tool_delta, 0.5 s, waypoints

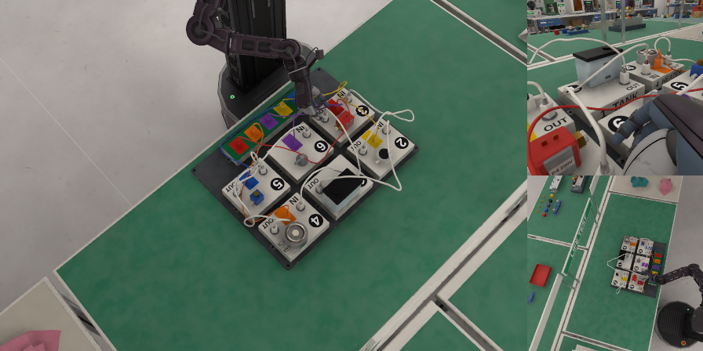R 100 1404 893, 64 73 -23, -30 -4 -95, 26, tips 12 12 104, 13 66 105, 6 37 62, -8 33 55, -18 33 50. Base. Camera 1486, -5 90 44, 100 5 0

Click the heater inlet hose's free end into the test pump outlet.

R537501412500500500499t500501500i500500500m500500500r500500500l500500500 B500500500
